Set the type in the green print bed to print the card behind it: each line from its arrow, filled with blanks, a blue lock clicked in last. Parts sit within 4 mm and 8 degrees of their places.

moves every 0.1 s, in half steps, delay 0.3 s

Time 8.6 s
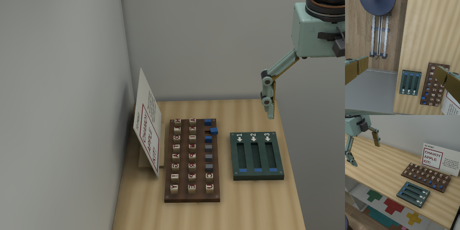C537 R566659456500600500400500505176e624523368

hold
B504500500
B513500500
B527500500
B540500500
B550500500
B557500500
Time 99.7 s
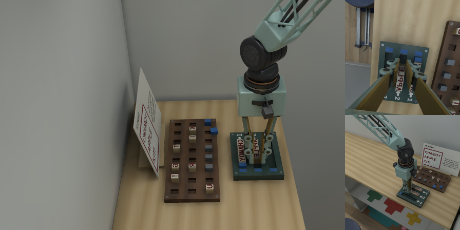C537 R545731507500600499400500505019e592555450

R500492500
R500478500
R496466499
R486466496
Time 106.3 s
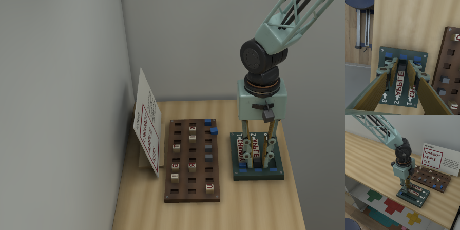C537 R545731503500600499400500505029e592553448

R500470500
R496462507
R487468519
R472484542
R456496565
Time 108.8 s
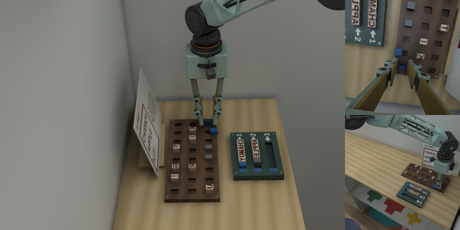C537 R513731551500600499400500505029e577588472

hold
hold
hold
R500496500
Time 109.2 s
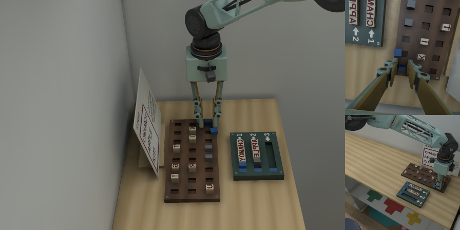C537 R513732551500600499400500505019e577589472

R500484500
R502468501
R506460493
R511464480
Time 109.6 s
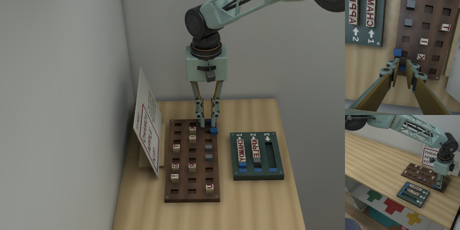C537 R513730551500600499400500505019e577588472

R523474458
R537480437
R546488425
R550496420
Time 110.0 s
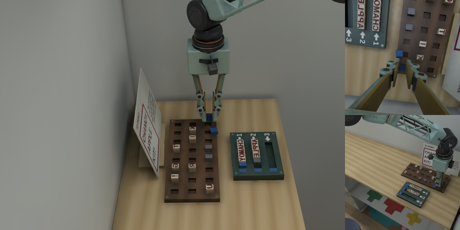C537 R515724549500600500400500505019e579583469

R550500418
R550500418
R548498417
R548498419
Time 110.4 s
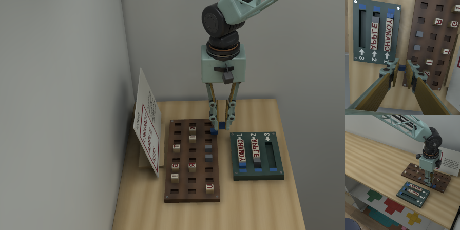C537 R526722531499600501400499505019e586565458

R550498418
R550498418
R545500423
R540500432
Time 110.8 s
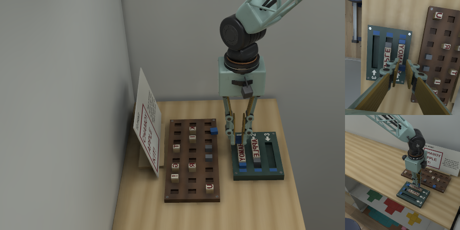C537 R536722513499600501400499505019e591554449

R529506452
R517512473
R506522491
R502528501
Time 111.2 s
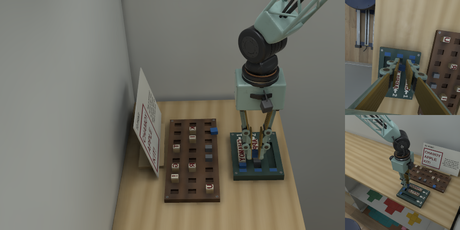C537 R544722499499600501400499505019e595547442

R499518504500500500500
hold
R500498500
hold
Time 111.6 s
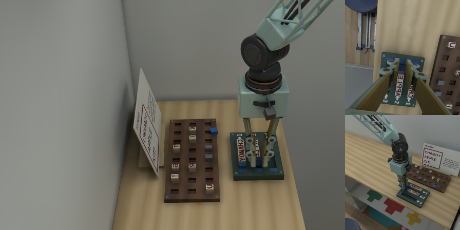C537 R545727498500600499400500505019e593549444

hold
R500504500
R500510500
R499512502
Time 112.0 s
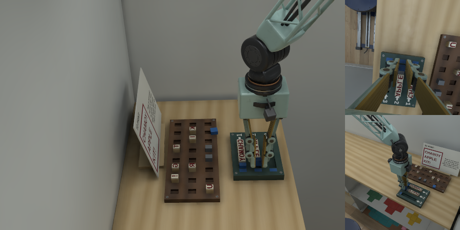C537 R545726498500600499400500505019e593549444

R500512500
R500512500
R500512500
R500510500
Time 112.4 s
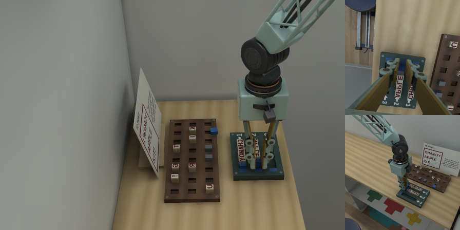C537 R545728498500600499400500505019e593550445

hold
hold
hold
R500506500
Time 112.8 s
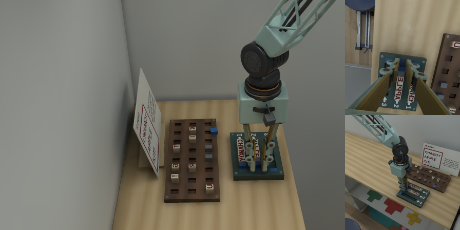C537 R545731498500600499400500505019e592552446

R500510500
R500514500
R500514500
R500518500
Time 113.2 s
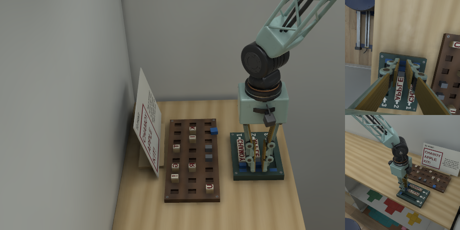C537 R545731498500600500400500505019e591552446

R500520500
hold
R501520498
hold
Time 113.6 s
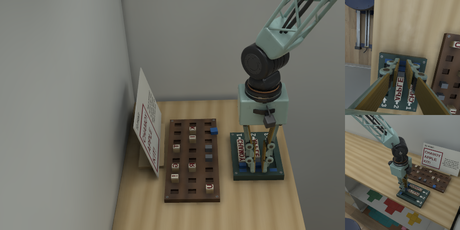C537 R545732498500600500400500505019e591552446

hold
R500514500
R500506500
R500502500
R501498498
R501496498
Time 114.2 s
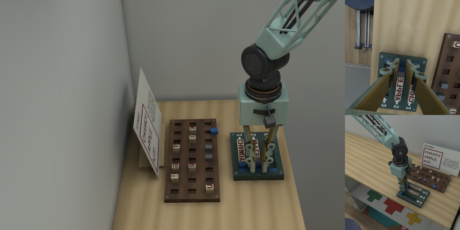C537 R545732498500600500400500505019e591552446

hold
hold
R500500500500500500500
hold
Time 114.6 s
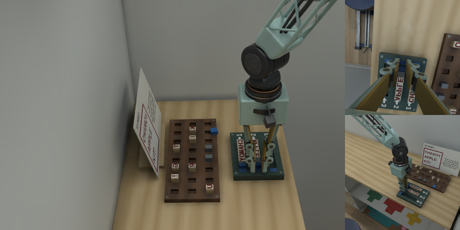C537 R545732498500600500400500505019e591552446

hold
hold
R500500500500500500510
hold
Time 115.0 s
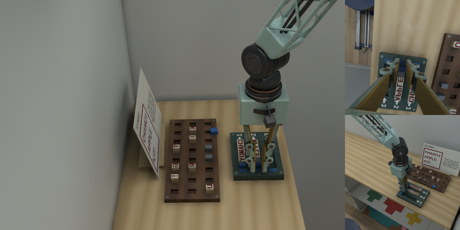C537 R545732498500600500400500505019e591552446

hold
hold
R500494500
R500478500
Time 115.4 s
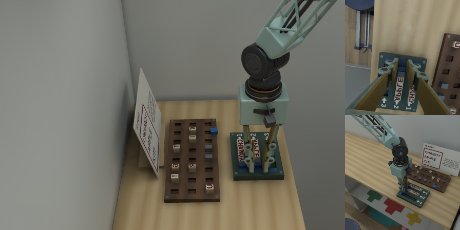C537 R545732498500600500400500505029e591552446

R498464501
R492462508
R479474519
R459488539
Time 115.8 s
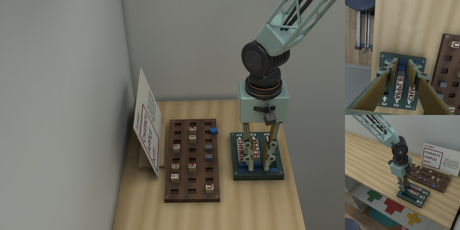C537 R545727498499600500400499505029e593550444

R445498554
R436504564
R434502565
R431502567
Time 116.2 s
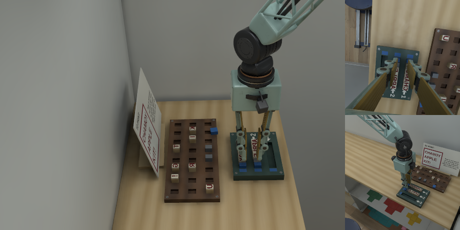C537 R537724506500600499400500505029e591553446

R429502566
R429502568
R431502567
R431502567
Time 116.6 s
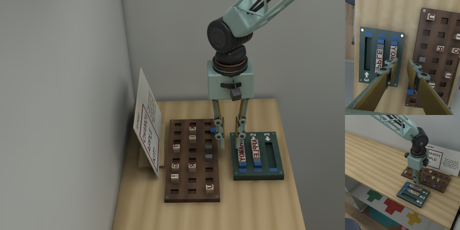C537 R523724520501600498400501505029e583564454

R432504565
R437506560
R448508551
R462510534
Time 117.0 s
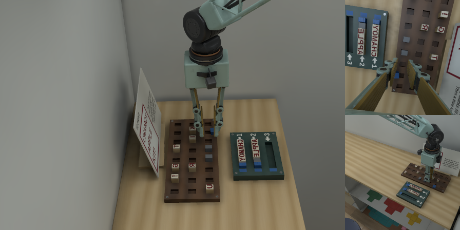C537 R509724534501600498400501505029e576577461

R479512517
R492506506
hold
hold
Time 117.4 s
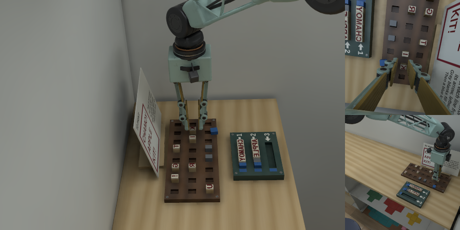C537 R501725541501600498400501505029e572586465

R500500500
R500508500
R500524500
R500534500
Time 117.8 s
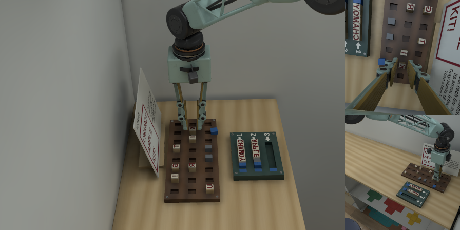C537 R501726542500600500400500505029e571586465

R500528500
R500514500
hold
hold
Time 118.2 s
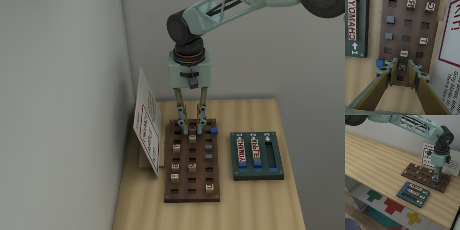C537 R501731542500600499400500505029e571588466

hold
R500500500500500500482
hold
hold
hold
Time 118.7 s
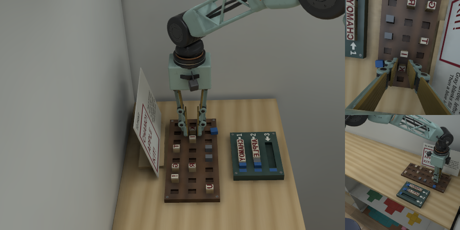C537 R501732542500600500400500505029e570589466

hold
hold
R500492500
R500478500
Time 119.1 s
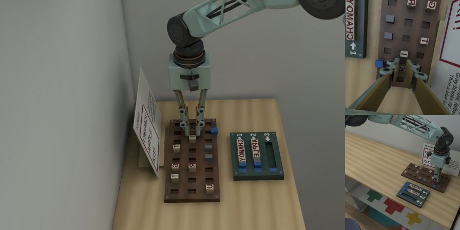C537 R501732542500600500400500505019e570589466

R502464499
R514462495
R532466488
R559476478
R584482470
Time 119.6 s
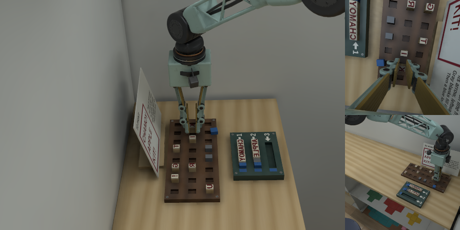C537 R501728542500600500400500505019e571587465

R598492465
R602496464
R603500462
R603500462
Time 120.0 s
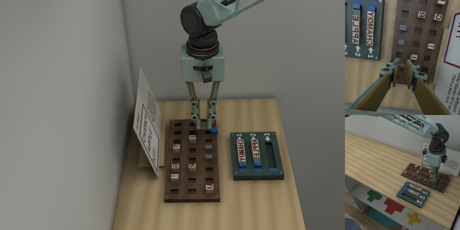C537 R515722537499600501400499505019e582571461

R603498462
R600498464
R595500467
R579502473
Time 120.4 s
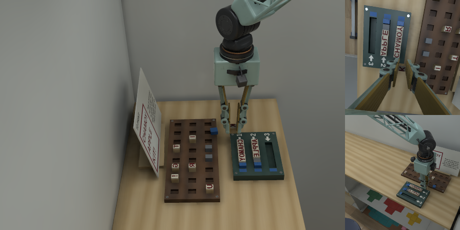C537 R536722529498600501400498505019e594559457

R552506482
R527516491
R508526500
R501526502
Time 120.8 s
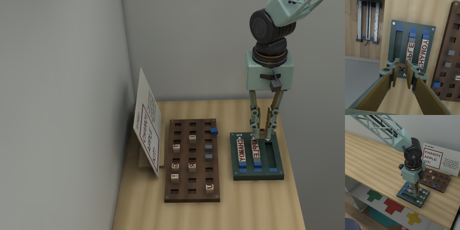C537 R555722522498600501400498505019e602552455

R499514502
hold
hold
hold
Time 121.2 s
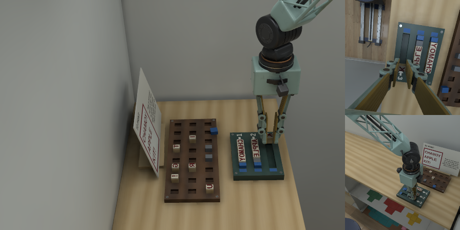C537 R557727521500600499400500505019e601555457

R499502502
R499506502
R501510502
R501512502
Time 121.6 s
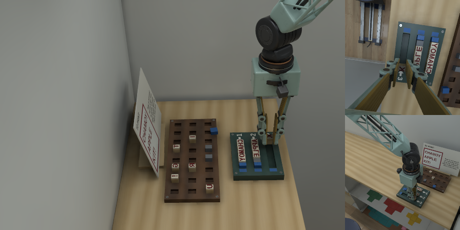C537 R557727522500600500400500505019e601554457

R499510502
R499510502
R500512500
R500512500
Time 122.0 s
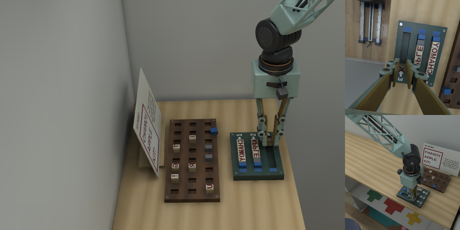C537 R557729522500600499400500505019e600556458

R500508500
hold
hold
R500500500500500500510
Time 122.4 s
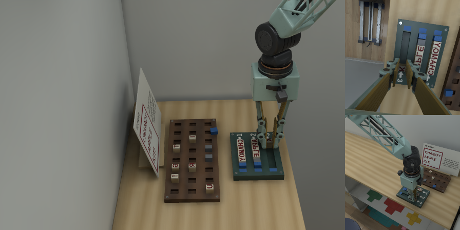C537 R557731522500600499400500505019e600557459

hold
hold
hold
R500496500
R500480500
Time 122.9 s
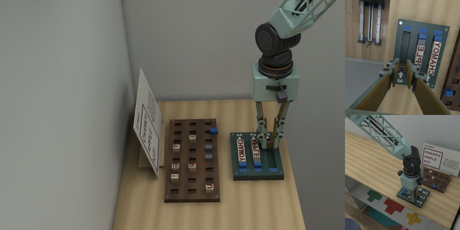C537 R557731522500600500400500505028e600557459

R498468501
R487464503
R467474506
R440488509
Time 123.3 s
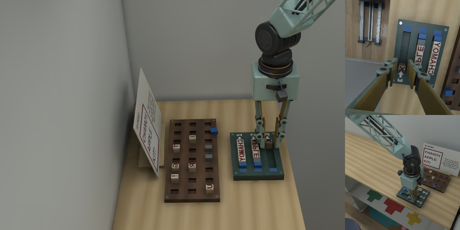C537 R557729522500600500400500505029e601555457

R416498513
R399502515
R397500517
R395502516
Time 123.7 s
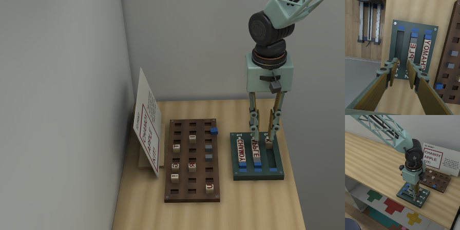C537 R550724523500600500400500505029e598555456

R395502516
R397502517
R399502515
R405506515
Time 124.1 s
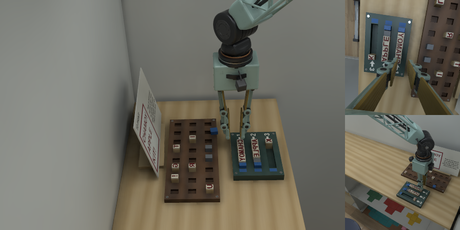C537 R529724527501600499400501505029e586565457

R418506512
R446510509
R472510505
hold
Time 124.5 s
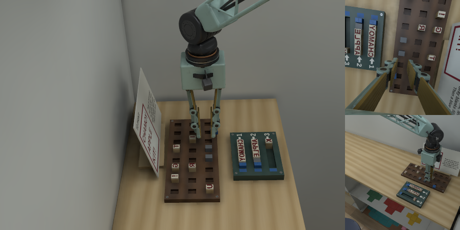C537 R506724530502600499400502505029e572578459

R498502501
hold
hold
R501518498
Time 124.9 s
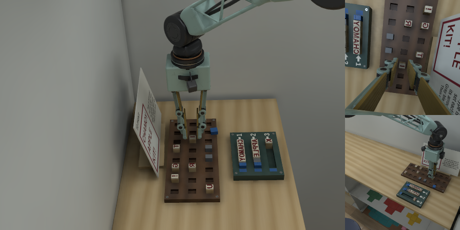C537 R500726531501600499400501505029e570581459

R500532500
R500534500
R500518500
R500504500
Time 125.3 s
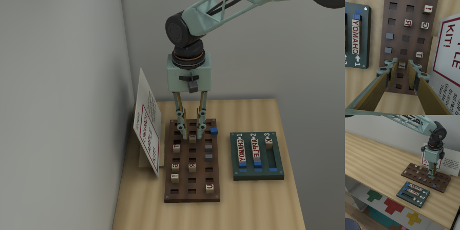C537 R500727531500600500400500505029e571581460

hold
hold
R500500500500500500482
hold
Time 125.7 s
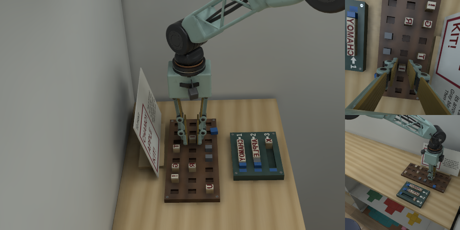C537 R500732531500600499400500505029e570583461

hold
hold
hold
hold
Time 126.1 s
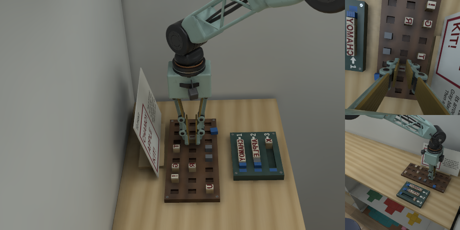C537 R500732531500600499400500505019e569583461

R500490500
R500476500
R507462498
R516462496
R537468491
R564476485
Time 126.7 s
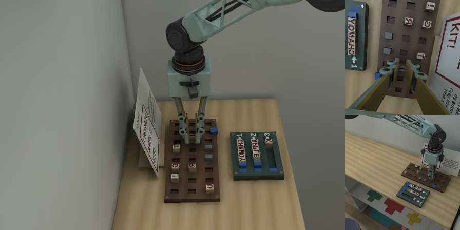C537 R500728531500600500400500505019e571580459

R588486477
R599494476
R604498475
R604498475
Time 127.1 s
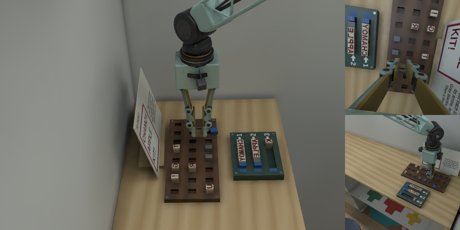C537 R508723529499600500400499505019e576573457

R605498476
R604500475
R599500476
R592500478
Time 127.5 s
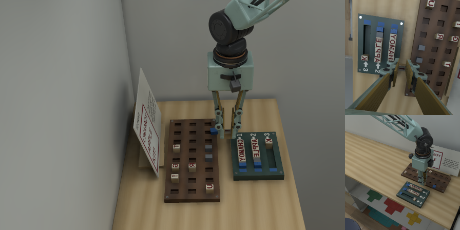C537 R532722523498600501400498505019e591558454

R575502482
R546510489
R522518495
R506526500
